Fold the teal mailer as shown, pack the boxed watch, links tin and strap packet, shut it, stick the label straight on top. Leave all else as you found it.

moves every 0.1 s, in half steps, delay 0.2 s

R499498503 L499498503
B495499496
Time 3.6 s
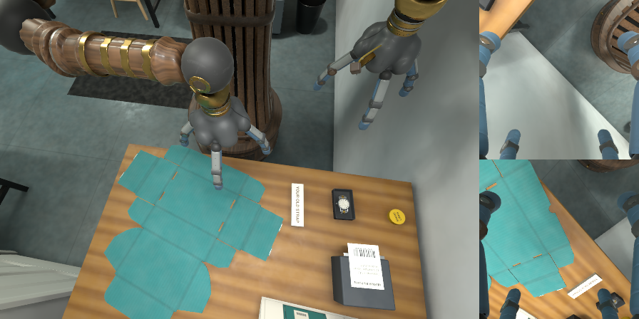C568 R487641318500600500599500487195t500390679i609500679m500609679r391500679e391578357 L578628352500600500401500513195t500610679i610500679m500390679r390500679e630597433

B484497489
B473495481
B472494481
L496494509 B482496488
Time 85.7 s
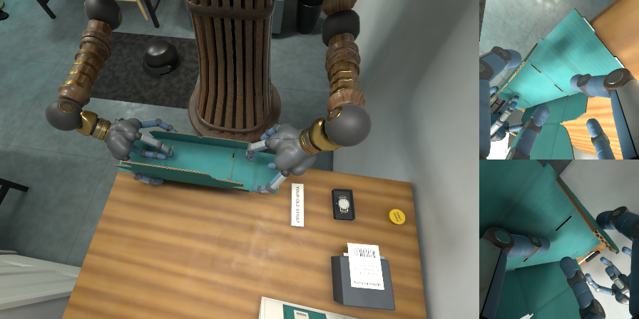C568 R437673327574566488565425488025t500470676i579501679m500515679r414498677e385631440 L513660314447584509583553485049t500535679i582500682m500466679r419500682e573627406

Rt500473508i503500499
Rt500473508i496500500
Rt500472508i492500501
Li501500500
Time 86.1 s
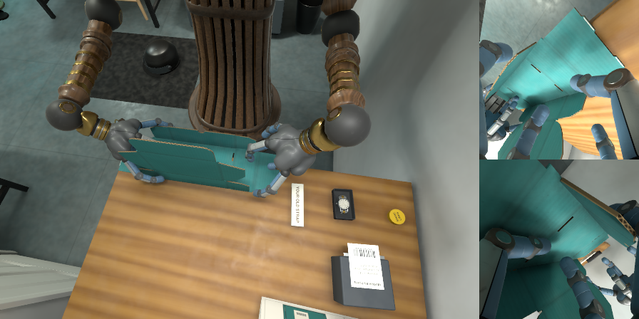C568 R437674327574566487565425488024t500471675i591501679m500515679r421501678e385631440 L513660314447585509583553485049t500535679i593500679m500466679r407500679e573627406

Rt500491504i494500501
Rt500486505i490500501
Rt500480507i486500501
Rt500473508i485499501
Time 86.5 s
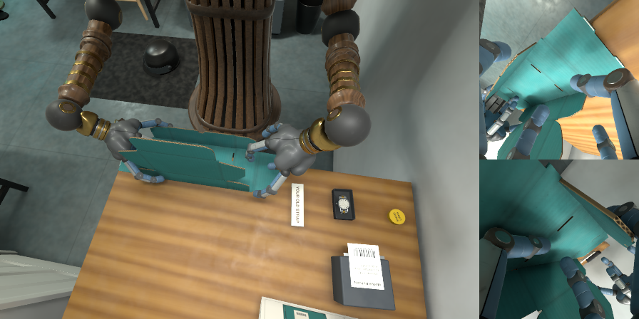C568 R437673327574566487565425488024t500471675i587501679m500515679r421501678e385631440 L513660314447584509583553485049t500535679i595500679m500466679r406500679e573627406

Ri486498500
Rt500473508
Rt500472508i494497500 L495508503500500496500
L487530505497500488500e499500498
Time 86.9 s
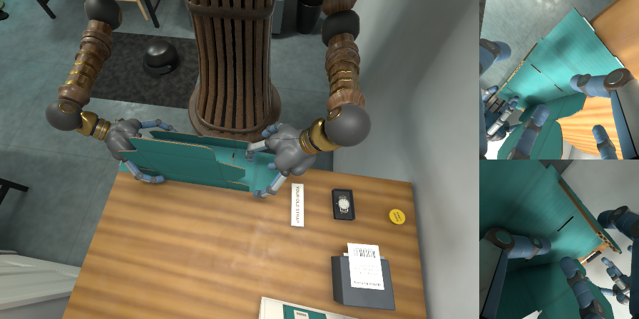C568 R437673327574566487565425488025t500471675i578501680m500515679r421501678e385631440 L513660314447585509583553485049t500535679i595500679m500466679r406500679e573627406

L476548507497500483500
L466548508497500483500
L455540510497500488500
L451530512498500492500
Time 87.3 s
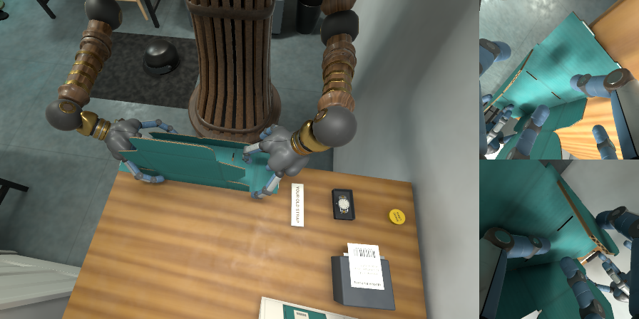C568 R437673327574566487565425488025t500470675i578500680m500515679r421500678e385631440 L510668314455589508588546485049t500535679i595500679m500466679r406500679e571628406

L459518510
L478506506499500498500
hold
hold
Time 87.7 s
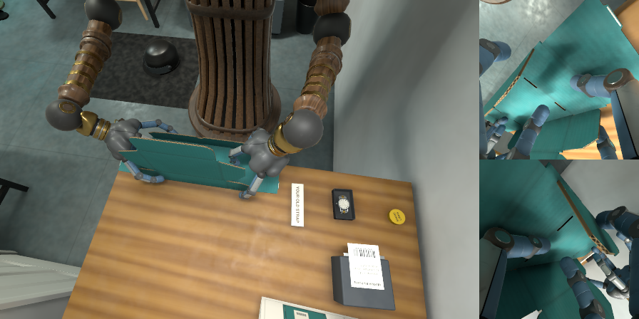C568 R437673327574566487565425488025t500470675i578500680m500515679r421500678e385631440 L502674316459591507590541484049t500535679i595500679m500466679r406500679e567629406

hold
L500498500501500502500t500498500i498500500m500501500r502500500
L500496500500500504500i492500500r508500500
L500496500501500506500i487500500r512500500
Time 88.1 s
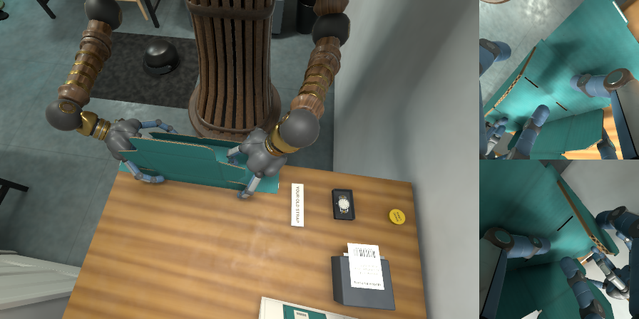C568 R437673327574566487565425488025t500470675i578500680m500515679r421500678e385631440 L501674316460591507590541484049t500535679i595500679m500466679r406500679e567629407

L499496503501500506500i487500500m500501500r512500500
L498496504501500506500i487500500r512500500
L497496502501500506500i487500500r512500500
L496496500501500506500i487500500r512500500
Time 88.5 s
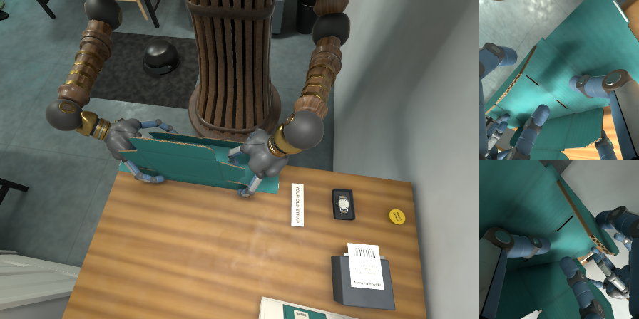C568 R437673327574566487565425488025t500470675i578500680m500515679r421500678e385631440 L501673316456590508588545485047t500533679i584500679m500467679r416500679e567630407

L497496502501500506500i488500500r498500500
L497496502500500507500t500497499i497500500m500503499r503500500
L497496502500500507500t500489495i487500499m500514494r515500499
L494496501501500506500t500481491i474500496m500526487r532500496
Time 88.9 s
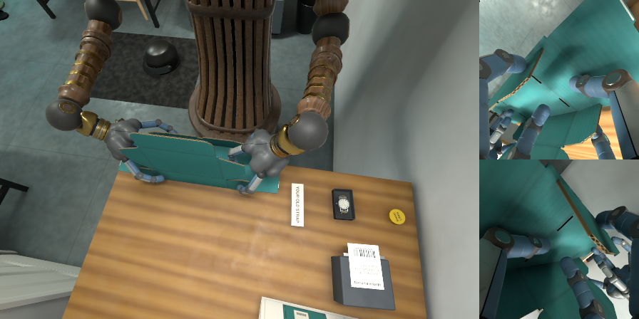C568 R437673327574566487565425488025t500470675i578500680m500515679r422500678e385631440 L501672316452587509586549485046t500533679i570500679m500467679r426500679e567630407

L494496501501500506500t500478488i464500492m500531482r539500492
Rt500492504i506501500 L497496502501500506500t500486491m500522486
Rt500487505i512502499 L497496502501500506500t500487495i474499491m500517492r524499492
Rt500481507i515503499 L496496500501500506500t500493500i488499496m500506500r508499498
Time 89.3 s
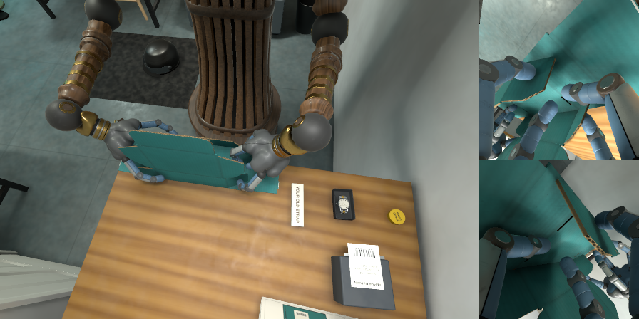C568 R437673327574566487565425488025t500470675i577500680m500515679r423501678e385631440 L500671317447585509583553485005t500515671i552501677m500490668r448501676e567630408

Rt500474508i506501499 L496496500501500506500t500499503i502499501m500499505r494499503
Rt500473508i498499500 L497496502501500506500t500523508i514499509m500470513r484499510
Rt500473508i494499500 L495496503501500506500t500521506i495498507m500471511r505498507
Rt500472508 L495496503501500506500t500519505i491498506r510499505
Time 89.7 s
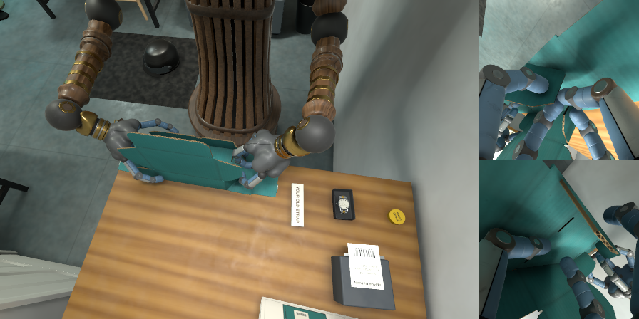C568 R436674327574566487565425488024t500471675i589502679m500515679r422501678e385631440 L499671317444582510581557486000t500510672i535501672m500495668r465501672e566630409

L495496503501500506500t500507502i485498503r515499501
L495498503500500504500i488498501r513498499
Li490498498m500499500r512497497
Lr511497496
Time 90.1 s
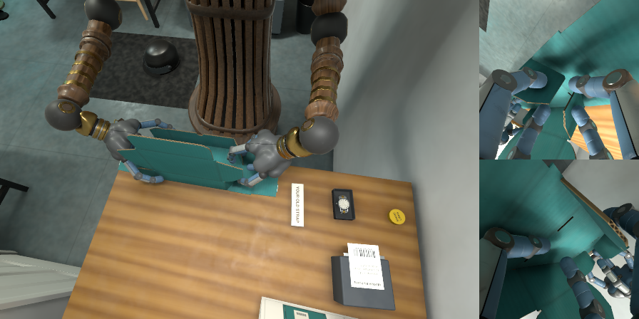C568 R436673327574566487565425488025t500470676i585501679m500515679r422501678e385631440 L499670317440579510578561487046t500533678i536501682m500467679r461502682e566631409

Lt500499500i496498497m500501500
L495500503501500502500r506497497
L480502505502500511500i500499498r504497498
L466502508505500520500i501499498r502497498
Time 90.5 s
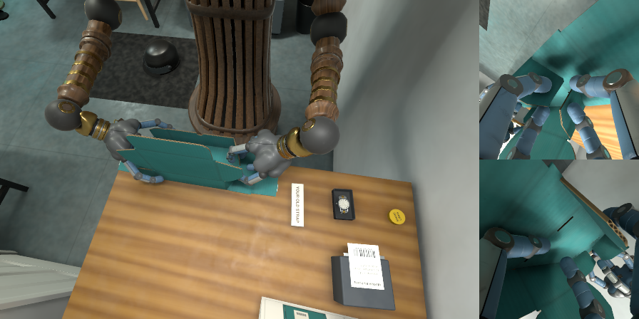C568 R436673327574566487565425488025t500470676i584501679m500515679r422501678e385631440 L498669317439579510578562487047t500533679i528500680m500467679r470501680e566631409

L458502511504500519500i504499499r499497499
Rt500490504i497500501 L459502510502500511500i505499500r497497500
Rt500485506i495500502 L461502509501500506500i507498501r496498501
Rt500479507i492500502 L463500508500500504500i506497502r495499501
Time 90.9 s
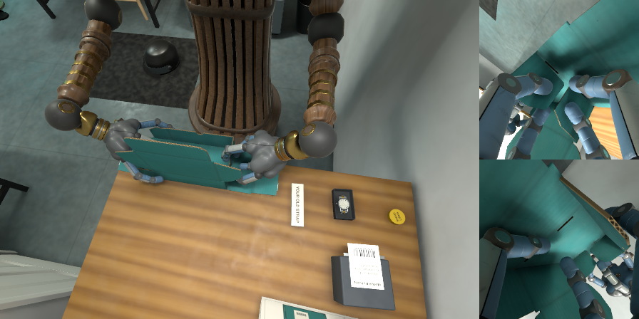C568 R436673327574566487565425488025t500470676i585501679m500515679r421500678e385631440 L492670318431572512571570488046t500533679i526501677m500467679r474500677e564632410

Rt500473508i490500502 L463500508500500504500i505498502r495499501
Ri488500501 L466502508r495499501
Rt500473508i488500500 L476502507499500503500i504498501
Li504498501r496499501
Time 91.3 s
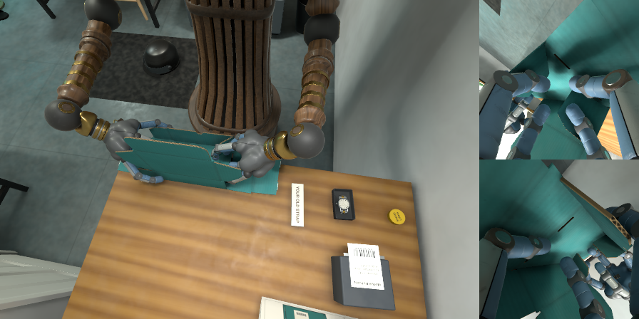C568 R436673327574566487565425488025t500471675i585501680m500515679r421501678e385631440 L484670319429569513568573488046t500533679i531500678m500467679r470500678e561632410

Lr496499501
L495500503i505498501
Lr496499501
Lr497499502
